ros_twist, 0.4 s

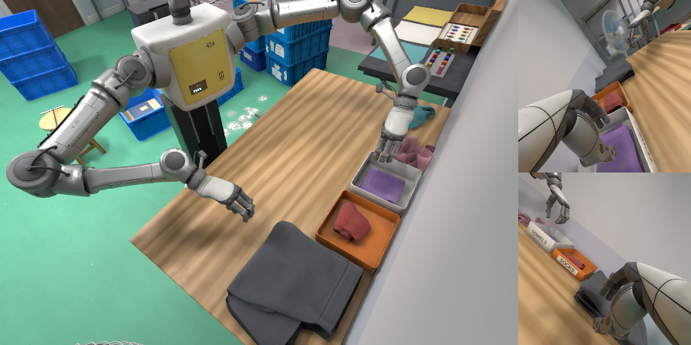R 583 -211 925, 36 15 -92, 84 37 39, 40, tips 14 23 134, 25 79 135, 7 79 135, -11 79 132. L 730 255 946, 5 -11 -99, -39 91 -12, 40, tips 14 -23 134, 25 -79 135, 7 -79 135, -11 -79 131. Base. Camera 955 -396 1601, -51 36 -78, 64 76 -7

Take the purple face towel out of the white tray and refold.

right_twist: {linear: {x: 0.000, y: -0.001, z: 0.000}, angular: {x: 0.00, y: 0.00, z: 0.00}}
right_gripper: {position: 0.040}
right_thumb: {thumb_x: 0.000, thumb_y: 0.000, thumb_z: 0.000}
right_index: {index_x: 0.000, index_y: 0.000, index_z: 0.000}
right_middle: {middle_x: 0.000, middle_y: 0.000, middle_z: 0.000}
right_ring: {ring_x: 0.000, ring_y: 0.000, ring_z: 0.000}
left_twist: {linear: {x: 0.055, y: -0.066, z: -0.106}, angular: {x: 0.15, y: 0.05, z: -0.30}}
left_gripper: {position: 0.035}
left_thumb: {thumb_x: 0.002, thumb_y: -0.003, thumb_z: 0.002}
left_index: {index_x: 0.000, index_y: 0.006, index_z: -0.001}
left_middle: {middle_x: 0.000, middle_y: 0.004, middle_z: 0.000}
left_ring: {ring_x: 0.000, ring_y: 0.003, ring_z: 0.000}
cmd_vel: {linear: {x: 0.000, y: 0.000}, angular: {z: 0.000}}
